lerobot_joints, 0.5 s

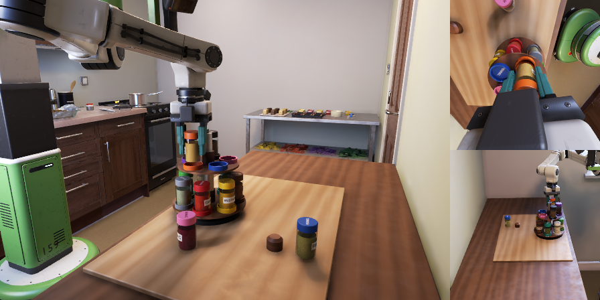R joints 67 97 -101 129 -92 77 -42, 636 -28 202, 0 0 -100, -97 -24 0, 42. Torso joints 482. Base. Camera 1017 -684 386, -39 89 -24, 92 40 -1
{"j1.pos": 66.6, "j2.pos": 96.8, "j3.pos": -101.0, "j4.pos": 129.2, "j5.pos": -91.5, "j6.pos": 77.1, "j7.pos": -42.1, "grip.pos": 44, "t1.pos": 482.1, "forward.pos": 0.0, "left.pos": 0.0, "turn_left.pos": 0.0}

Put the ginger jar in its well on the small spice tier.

{"j1.pos": 66.2, "j2.pos": 95.4, "j3.pos": -103.2, "j4.pos": 128.8, "j5.pos": -94.0, "j6.pos": 76.3, "j7.pos": -42.2, "grip.pos": 59, "t1.pos": 482.2, "forward.pos": 0.0, "left.pos": 0.0, "turn_left.pos": 0.0}
